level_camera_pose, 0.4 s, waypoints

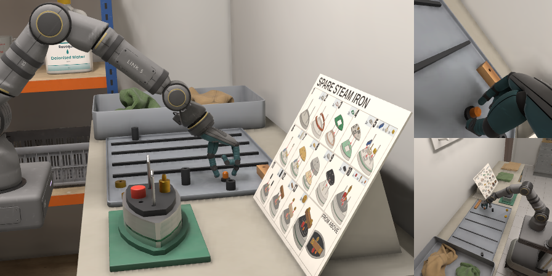R 26 441 1456, 1 100 -8, 99 0 16, 16, tips 12 19 105, 13 59 105, 5 37 63. Base. Camera 467, -1 24 97, 100 4 0
R507610614501600492599500516016t500500500i500500500m500500500 B500500500

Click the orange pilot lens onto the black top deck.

R507610614501600492599500516006t500507500i500494500
